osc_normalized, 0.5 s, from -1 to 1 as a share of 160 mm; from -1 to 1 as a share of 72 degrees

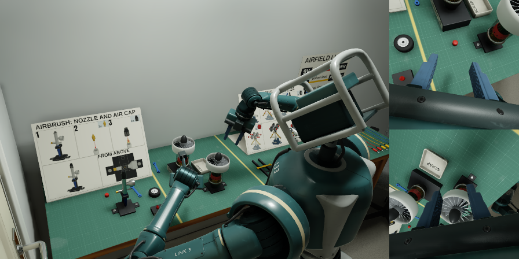R 446 -210 205, 24 6 -97, -89 -39 -24, 40. L 441 54 125, 45 -54 -71, -76 -65 0, 52. Base. Camera -145 720 885, 56 -65 -51, -73 -68 7

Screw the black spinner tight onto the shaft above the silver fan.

[0.014, -0.526, -0.040, 0.040, -0.194, -0.001, 0.27, 0.000, 0.000, 0.000, 0.000, 0.000, 0.000, 0.05, 0.000, 0.000, 0.000]
